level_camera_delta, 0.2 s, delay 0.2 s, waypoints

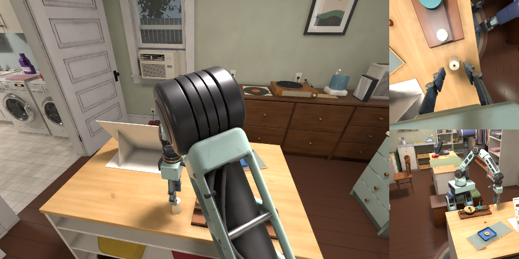R -74 585 474, 1 100 -1, -17 -1 -99, 56. Base. Camera 685, 0 52 85, 100 0 0

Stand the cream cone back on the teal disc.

R501505500501499501500 B500500500
